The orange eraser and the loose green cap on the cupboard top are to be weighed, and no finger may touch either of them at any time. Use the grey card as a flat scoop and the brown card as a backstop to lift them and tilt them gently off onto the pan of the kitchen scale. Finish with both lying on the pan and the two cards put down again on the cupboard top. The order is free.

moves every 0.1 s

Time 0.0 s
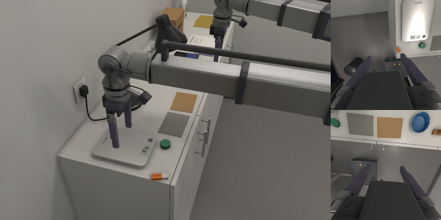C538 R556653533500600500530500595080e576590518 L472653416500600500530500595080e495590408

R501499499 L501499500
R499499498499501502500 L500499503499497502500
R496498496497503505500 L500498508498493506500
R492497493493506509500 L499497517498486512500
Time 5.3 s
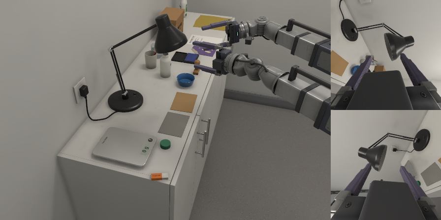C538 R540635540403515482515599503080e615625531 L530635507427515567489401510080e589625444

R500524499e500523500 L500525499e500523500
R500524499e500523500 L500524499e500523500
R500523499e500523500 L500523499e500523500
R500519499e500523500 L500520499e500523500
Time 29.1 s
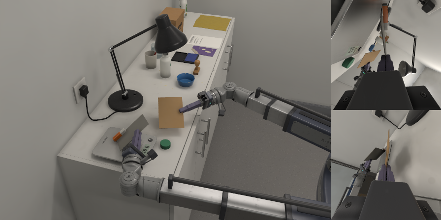C538 R518701506410516459498591541001e592690514 L477692465503503600437422504001e500690396

hold
L501499498500500500500
L501499498
hold
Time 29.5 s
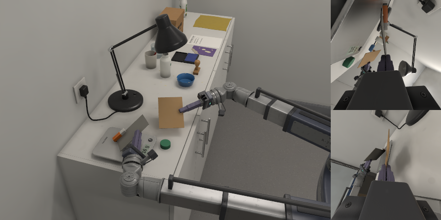C538 R518701506410516459498591541001e592690514 L477693464503503600437422504001e500690396

hold
L504499499500501501500
L507501499499501503500
L511502498499501505500
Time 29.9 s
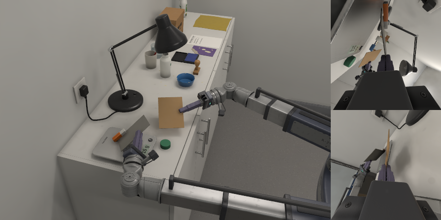C538 R518701506410516459498591541001e592690514 L479693464504504600439421505001e501690396

L515503498498502506500
L517504497498502507500
L517504497498502508500
L519504497498503508500
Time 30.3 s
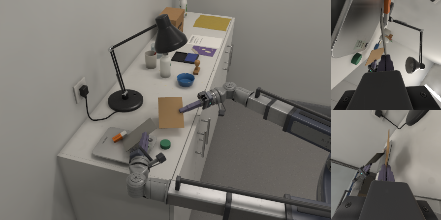C538 R518701506410516459498591541001e592690514 L485695463506507600447416509001e506690395

L520504497498503508500
R501499499 L521504495498503509500
R503498497502500501500 L523504493498503511500
R505497494504500502500 L522506488498504515500
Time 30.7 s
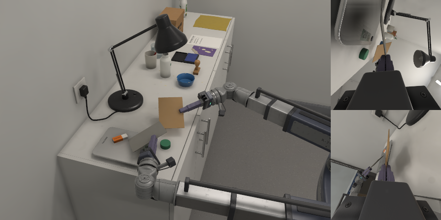C538 R518701505410516460498591542001e593690514 L494697461509510599459410513001e512690393

R507497492505501503500 L522508483498505520500
R508497490506501504500 L524508478498508521500
R508496490507501504500 L529508474498511520500
R508496490507501504500 L536508470498515514500
